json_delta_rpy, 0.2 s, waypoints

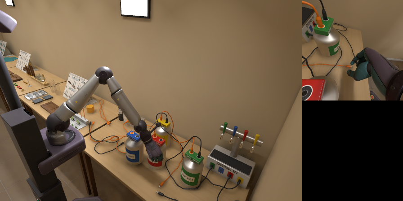R 407 -429 974, 33 -1 -95, -35 -93 -11, 9, tips 15 29 124, 15 64 125, 6 43 74, -10 40 66, -21 39 59. Base. Camera -242 -871 1809, 69 54 -49, 63 -78 1

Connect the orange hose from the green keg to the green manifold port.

{"arm": {"position": {"x": -1.0, "y": -0.8, "z": -1.2}, "rotation": {"roll": 0.0, "pitch": 0.0, "yaw": 0.3}, "grip": 0.12, "thumb": {"thumb_x": 0.1, "thumb_y": -1.2, "thumb_z": 0.0}, "index": {"index_x": -0.2, "index_y": 1.1, "index_z": 0.1}, "middle": {"middle_x": 0.0, "middle_y": -0.1, "middle_z": 0.0}, "ring": {"ring_x": -0.2, "ring_y": 0.2, "ring_z": 0.1}, "little": {"little_x": 0.2, "little_y": 0.0, "little_z": 0.0}}, "base": {"forward": -0.2, "left": 0.1, "turn_left": 0.0}}
